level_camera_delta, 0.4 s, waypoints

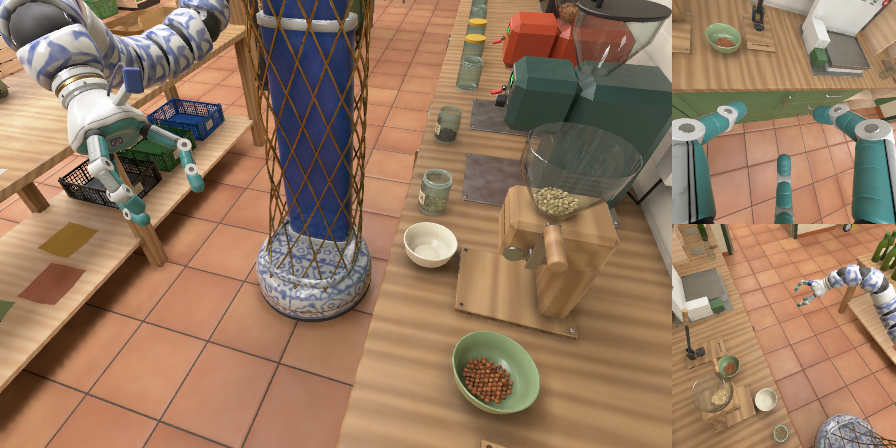R -235 303 359, 51 66 -55, -76 6 -65, 79, tips 0 -54 146, 38 22 145, -38 22 145. Camera 672, -1 69 72, 100 2 0

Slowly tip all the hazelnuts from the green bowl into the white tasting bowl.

R615472498522525476464t500518491i483491488m517490488
